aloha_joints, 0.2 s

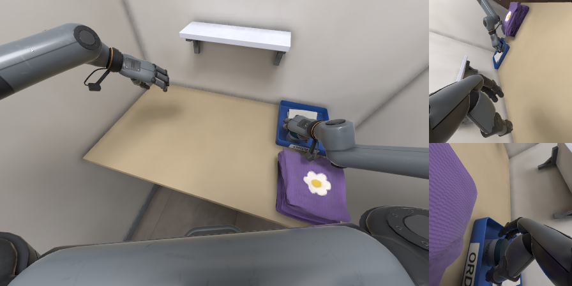R joints 49 109 -91 130 -3 -29 60, 491 -380 50, 31 -45 -84, 83 55 1, 73, tips 17 2 124, 28 91 125, 6 91 125, -13 40 67. L joints 71 79 -62 104 121 -47 -76, 632 185 206, 52 -10 -85, 13 99 -3, 52, tips 17 -12 124, 27 -81 124, 6 -81 124, -16 -81 121. Torso joints 593. Base. Head -4 55. Camera 122 -5 537, 57 -4 -82, -7 -100 0
[1.247, 1.386, -1.088, 1.815, 2.105, -0.826, -1.329, 0.54, 0.017, -0.012, 0.124, 0.027, -0.081, 0.124, 0.006, -0.081, 0.124, -0.016, -0.081, 0.121, 0.851, 1.903, -1.587, 2.275, -0.052, -0.502, 1.046, 0.76, 0.017, 0.002, 0.124, 0.028, 0.091, 0.125, 0.006, 0.091, 0.125, -0.013, 0.040, 0.067, 0.593, 0.000, 0.000, 0.000, -0.070, 0.958]

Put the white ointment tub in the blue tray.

[1.246, 1.387, -1.088, 1.815, 2.106, -0.826, -1.329, 0.55, 0.017, -0.012, 0.124, 0.027, -0.082, 0.124, 0.006, -0.081, 0.124, -0.016, -0.081, 0.121, 0.867, 1.927, -1.576, 2.304, 0.020, -0.505, 0.988, 0.76, 0.017, 0.001, 0.124, 0.027, 0.091, 0.125, 0.006, 0.091, 0.125, -0.013, 0.040, 0.067, 0.593, 0.000, 0.000, 0.000, -0.070, 0.957]
